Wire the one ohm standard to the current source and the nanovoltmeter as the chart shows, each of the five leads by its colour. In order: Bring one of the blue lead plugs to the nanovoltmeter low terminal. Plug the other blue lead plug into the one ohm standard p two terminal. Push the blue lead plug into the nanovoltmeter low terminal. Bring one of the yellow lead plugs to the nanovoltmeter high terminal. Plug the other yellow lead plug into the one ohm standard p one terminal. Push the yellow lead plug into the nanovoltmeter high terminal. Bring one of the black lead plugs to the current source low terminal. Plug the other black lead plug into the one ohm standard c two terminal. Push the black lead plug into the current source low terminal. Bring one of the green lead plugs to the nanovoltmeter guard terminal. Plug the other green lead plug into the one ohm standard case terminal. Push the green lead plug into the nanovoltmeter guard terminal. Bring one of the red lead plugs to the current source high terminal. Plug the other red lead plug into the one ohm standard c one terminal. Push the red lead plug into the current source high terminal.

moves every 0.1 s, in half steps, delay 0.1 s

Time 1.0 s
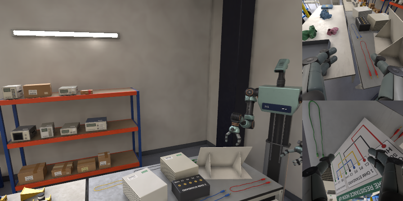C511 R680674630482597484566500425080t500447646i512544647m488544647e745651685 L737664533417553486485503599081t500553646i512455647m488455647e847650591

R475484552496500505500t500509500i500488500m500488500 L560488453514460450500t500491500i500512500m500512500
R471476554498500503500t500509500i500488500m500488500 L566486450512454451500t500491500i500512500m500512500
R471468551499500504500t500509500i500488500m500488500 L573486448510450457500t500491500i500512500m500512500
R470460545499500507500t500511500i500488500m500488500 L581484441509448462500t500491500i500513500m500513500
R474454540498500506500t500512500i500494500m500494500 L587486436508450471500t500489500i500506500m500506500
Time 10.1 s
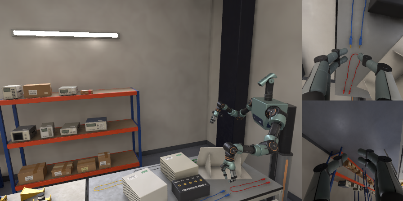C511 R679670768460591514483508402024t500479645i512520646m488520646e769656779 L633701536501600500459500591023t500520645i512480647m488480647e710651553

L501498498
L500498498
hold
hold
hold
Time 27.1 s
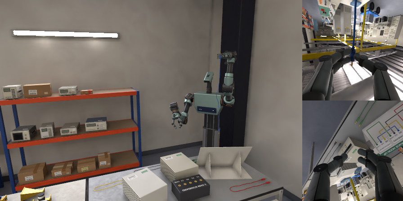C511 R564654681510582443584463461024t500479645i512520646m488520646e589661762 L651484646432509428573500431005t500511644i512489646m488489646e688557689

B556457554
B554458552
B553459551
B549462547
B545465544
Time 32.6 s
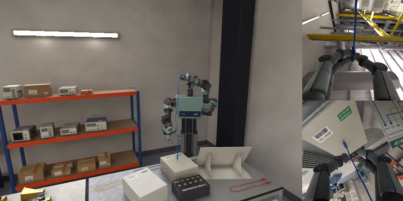C511 R550664612532582452593462498024t500479645i512520646m488520646e542667700 L559522596412466467535500406005t500512644i512489646m488489646e630606658

hold
hold
R500498502
hold
L505498503
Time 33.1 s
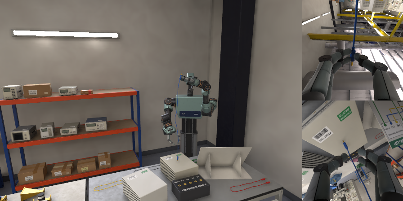C511 R550664612532582452593462498024t500479645i512520646m488520646e542667700 L559523596412466467535500406005t500512644i512489646m488489646e630607658

R503496503 L505498505
hold
hold
hold
hold
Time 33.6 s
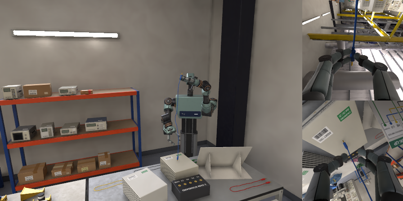C511 R550664612532582452593463498024t500479645i512520646m488520646e542667700 L560523596412466467535500406005t500512644i512489646m488489646e630607658

hold
hold
hold
hold
hold
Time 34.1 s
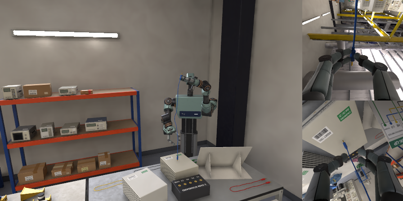C511 R550664612532582452593462498024t500479645i512520646m488520646e542667700 L559523596412466467535500406005t500512644i512489646m488489646e630607658

hold
R505528495507494502500
R507558488513488503500
R507570480517484502500
R504564474519482502500
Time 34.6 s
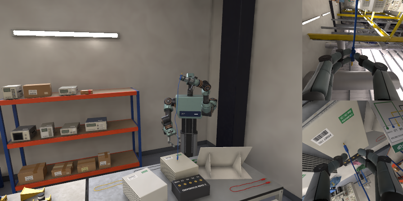C511 R551670611533585458593464500024t500479645i512520646m488520646e543667700 L559523597412466467535500406005t500512644i512489646m488489646e630607658

R502560467515486503500
R501554461509492502500
R500538459
R498520459
R498508467
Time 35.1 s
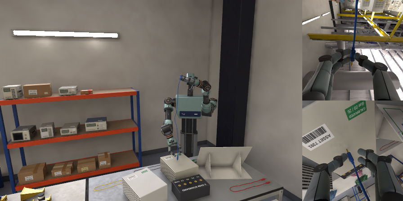C511 R551686601536589472593464506024t500479645i512520646m488520646e542660692 L559523596412466467535500406005t500512644i512489646m488489646e630607658

R499502480
R500498492
hold
hold
Lt500480490m500519490
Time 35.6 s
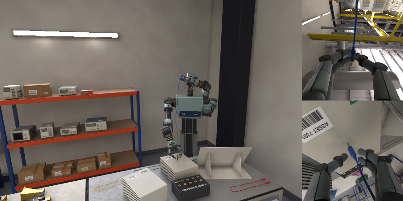C511 R551688596536589471593464506024t500479645i512520646m488520646e542656689 L559523596412466467535500406005t500512644i512489646m488489646e630607658

Rt500504500i500496500m500496500
Rt500505500
Ri500496500m500496500
Rt500505500i500496500m500496500
Rt500505500i500496500m500496500
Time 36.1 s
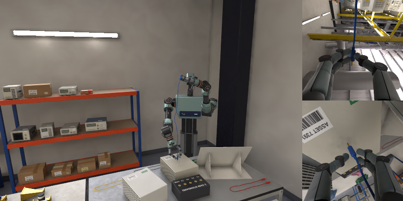C511 R551688596536589471593464506016t500483645i512517646m488517646e542656689 L559523596412466467535500406005t500512644i512489646m488489645e630607658

Rt500505500i500496500m500496500
R500498502t500505500i500495500m500495500
Rt500502500i500498500m500495500
Rt500499500i500501500m500495500
Rm500495500
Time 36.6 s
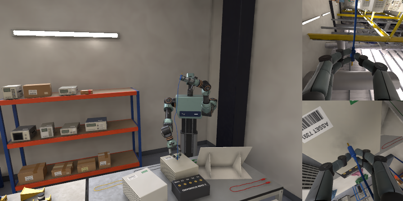C511 R551688596536589471593464506006t500489646i512513647m488511646e541656689 L559523596412466467535500406005t500512644i512489646m488489645e630607658

Rm500495500
Rt500505498i500496499m500498499
Rt500514494i500488496m500492496
Rt500522489i500482493m500487493
Rt500522488i500480491m500486492
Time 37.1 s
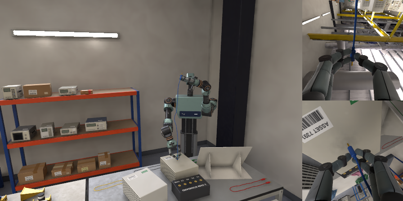C511 R550688596536589471593464506002t500490645i512513647m488504645e541656689 L559523596412466467535500406005t500512644i512489646m488489645e630607658

R502492501m500489494
R502484501t500520489
R503472503
R501468504
R500476502
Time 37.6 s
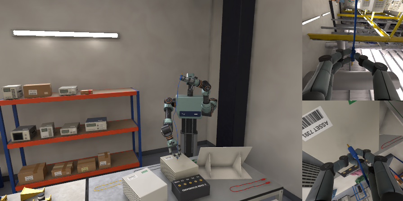C511 R551685596536589471593464506000t500494644i512514647m488499643e542656688 L559523596412466467535500406005t500512644i512489646m488489645e630607658

hold
hold
hold
hold
hold
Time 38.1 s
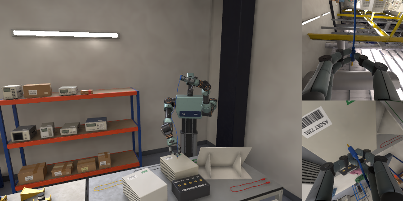C511 R551682595536589471593464506000t500494644i512514647m488499643e541655688 L559523596412466467535500406005t500512644i512489646m488489645e630607658

hold
hold
R499466502498504500500 L542482486507486488500
R491438498496510499500 L580468464515472476500
R473442490493524496500 L590466447519464469500
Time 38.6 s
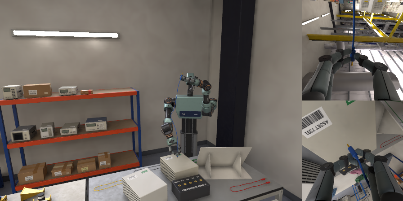C511 R550680595535589471593464505000t500494644i512514647m488499643e541654687 L562522595412470463538501408005t500512644i512489646m488489645e631605658

R455468486490538492500 L579476434521460466500
R440490484487546491500 L563486427523458466500
R438502482487544489500 L551494430521460466500
R460502489490526492500 L529498460513476478500
L512500489
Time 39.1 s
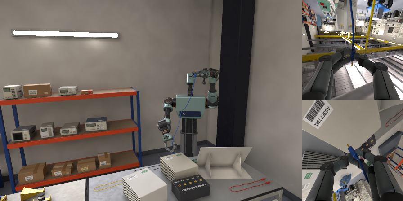C511 R538672590529583452588457479000t500494644i512514647m488499643e535656690 L582518576427504432568501427005t500512644i512490646m488489645e641581658

R502498501498502500500
L504500501500498500500i500520490m500518492
hold
hold
hold
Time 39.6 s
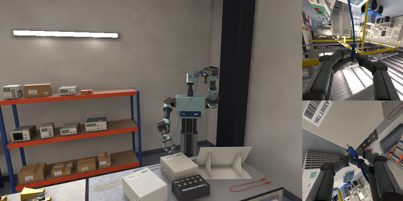C511 R536673590527582449586456476000t500494644i512514647m488499643e534657691 L584518574430509429571500430005t500512644i512490646m488489645e641577659

hold
L501500506
L501500506
hold
hold
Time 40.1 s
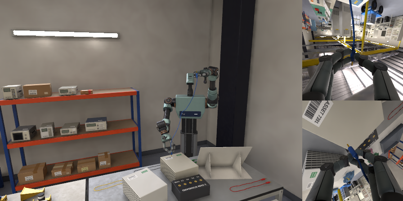C511 R536673590527582449586456476000t500494644i512514647m488499643e534658691 L583518574430509429571500430005t500512644i512490646m488489646e641578659

hold
B501497504
B505489514
B510477528
B516465543
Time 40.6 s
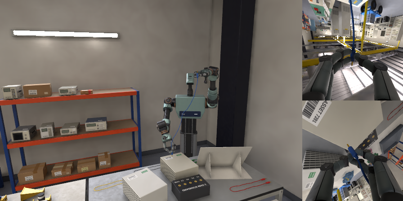C511 R538672588528582449587456477000t500494644i512514647m488499643e533658690 L586518574431508428572500431005t500512644i512490646m488489646e641578659

B521456555
B525450563
B528445571
B529443574
B528445571
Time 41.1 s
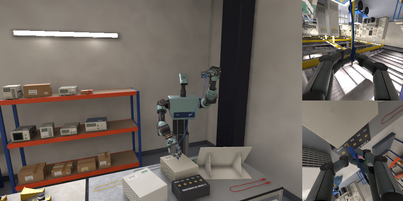C511 R549673568538582457590456496000t500494644i512514647m488499643e524657666 L598518563448509415585500447005t500512644i512490646m488489646e636578659

B526449566
B523454559
B518463547
B513473535
B507485520
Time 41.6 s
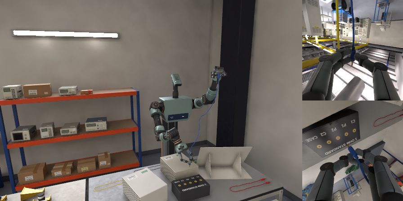C511 R567673548547582467588456517000t500494644i512514647m488499643e520658639 L616518555469509405595500469005t500512645i512490646m488489646e631578657

hold
hold
hold
hold
hold
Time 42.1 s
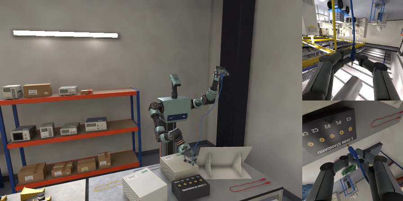C511 R571672547548582468588456520000t500494644i512514647m488499643e521658635 L620518556472508404596500472005t500512645i512490646m488489646e630578657

hold
hold
L500498506
hold
hold
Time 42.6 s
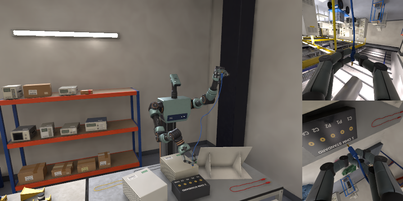C511 R570673546548582468588456520000t500494644i512514647m488499643e520658635 L619518555472509404596500472005t500512645i512490646m488489646e630578657

hold
R498474499 L499498502
R497458495 L500504500
R488496484498500499500 L495536488
R478554474 L487574478
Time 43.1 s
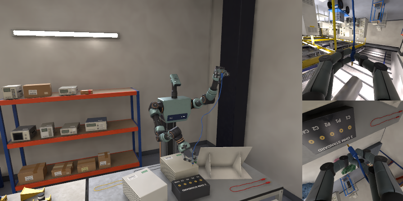C511 R570668546548581468587456520000t500494644i512514647m488499643e521656633 L619518555472509404596500472005t500512645i512490646m488489646e630578657

R476588473 L485594478
R480596480 L489596487
R489584495 L496582499
R495558503 L502558509
R500528508499502502500 L503528511
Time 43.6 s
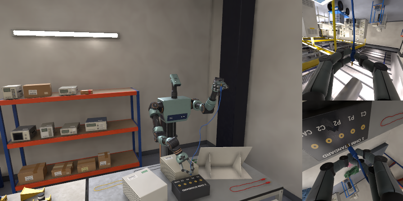C511 R566689539549581468587456520000t500494644i512514647m488499643e517658634 L617541550472509404596500472005t500512645i512490646m488489646e627601652

R500508506 L502508509
L499498504
hold
hold
hold
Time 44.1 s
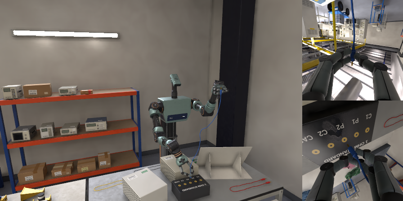C511 R565693540548582468588456519000t500494644i512514647m488499643e517659635 L617545550472509404596500472005t500512645i512490646m488489646e627605652

L503496505
hold
hold
L501498502
hold
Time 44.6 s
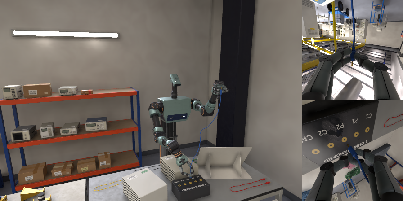C511 R566693540548582468588456519000t500494644i512514647m488499643e517659635 L617545550472509404596500472005t500512645i512490646m488489646e627605652

hold
hold
hold
Lt500479489i500519490
hold
R499506504
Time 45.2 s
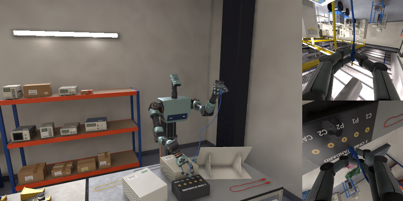C511 R566693540548582468588456519000t500494644i512514647m488499643e517659635 L617545550472509404596500472005t500512644i512490646m488489646e627605652

R498514506501500498500
R500516506
R501514504
R501510504
R499506504
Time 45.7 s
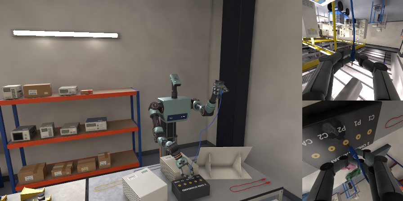C511 R566697540548582468588456519000t500494644i512514647m488499643e516660636 L617545550472509404596500472005t500512644i512490646m488489646e627605652

R499508502
R499510502
R501512504
R501512504
R499508504
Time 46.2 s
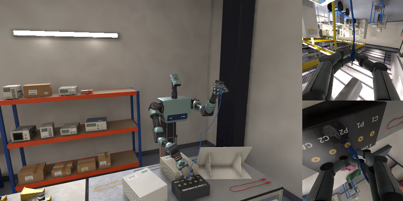C511 R566700540548581468587456519000t500494644i512514647m488499643e516660636 L617545550472509404596500472005t500512644i512490646m488489646e627605652

hold
hold
hold
hold
hold
R499506502
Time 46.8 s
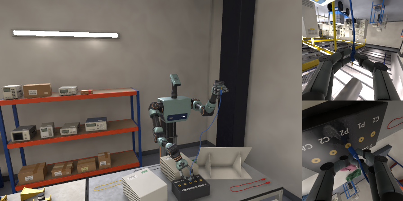C511 R565701540549581468587455519000t500494643i512515647m488499643e516660636 L617545550472509404596500472005t500512644i512490646m488489646e627605652

R499510502
R499514504
R497516503
R498514501
R497516503
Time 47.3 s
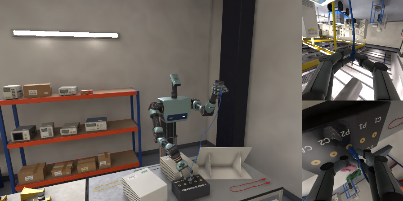C511 R565703540549581468587455519000t500494643i512515647m488499643e516660636 L617545550472509404596500472005t500512644i512490646m488489646e627605652

R497520503
R495524503
R495526503
R495528503
hold
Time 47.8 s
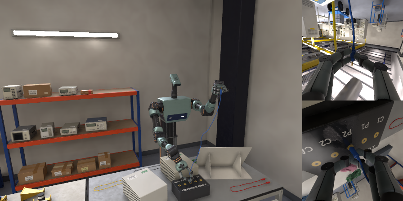C511 R565704540549581467587455520000t500497642i512516647m488500643e516660636 L617545551472508404596500472005t500512644i512490646m488489646e627605652

R497518503
hold
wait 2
R497510503
R499504504
R499496502
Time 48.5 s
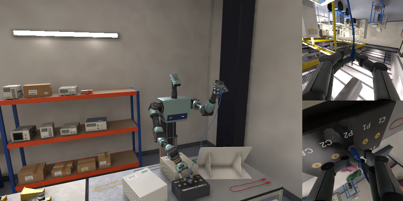C511 R565705540549581468587455519000t500497642i512517647m488501643e516660636 L617545551472509404596500472005t500512644i512490646m488489646e627605652

R499492502
R499490502
R499492502500500500500
hold
hold
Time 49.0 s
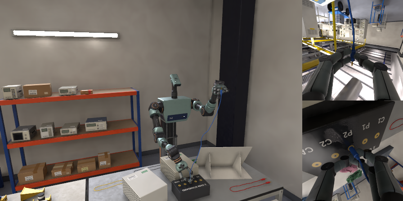C511 R565704540548582469588456519000t500496643i512516647m488500643e516660636 L618545550472509404596500472005t500512644i512490646m488489646e627605652

Rt500516490m500490495
Rt500509494i500483493m500497498
Rt500495500i500495497m500510502
Rt500485502i500503499m500517503
Rt500483502i500505499m500519503
Rt500485502m500513502
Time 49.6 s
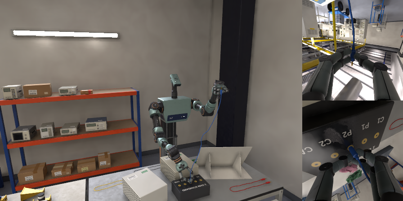C511 R565704540548582468587455519004t500491643i512516647m488507644e516660636 L618545550472509404596500472005t500512644i512490646m488489646e627605652

Rt500494501i500503500
Rt500499501i500501500
R501498504
Rt500501500i500499500
hold
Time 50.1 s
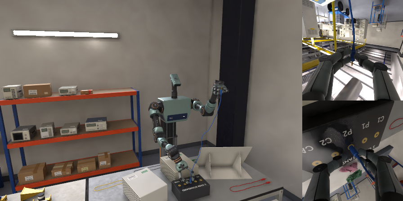C511 R565704540548582468587455519025t500478646i512521647m488520646e516660636 L617545550472509404596500472005t500512644i512490646m488489646e627605652

hold
R498494506
R499478512 L502498507502500501500
R499460518 L508504508508498502500
R500454533 L528522518529488508500
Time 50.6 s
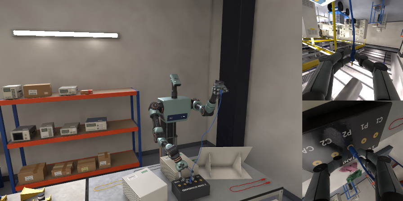C511 R565702541548582468587455519024t500479645i512520646m488520646e516660636 L617545550472509404596500472005t500512644i512490646m488489646e627605652

R500456548 L551542526550476513500
R499456560498498501500 L564552533559468518500
R495450559495496503500 L564556533560464516500
R483432535492490508500 L565560536559460513500
R467414508486486515500 L569562537556456515500
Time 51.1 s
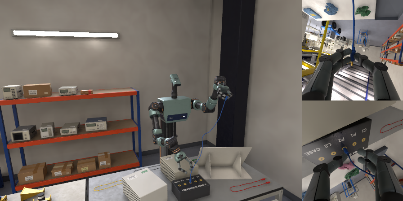C511 R564690553548581467588457521024t500479645i512520646m488520646e514668644 L631558556489546412598519498005t500512644i512490646m488489646e630596653

R446416500484490523500 L575572538552452516500
R433436509487496527500 L579580539545452516500
R423468534490504529500 L582588536535454517500
R419498557496510524500 L580592533522456520500
R414508566499508520500 L576598532508456523500
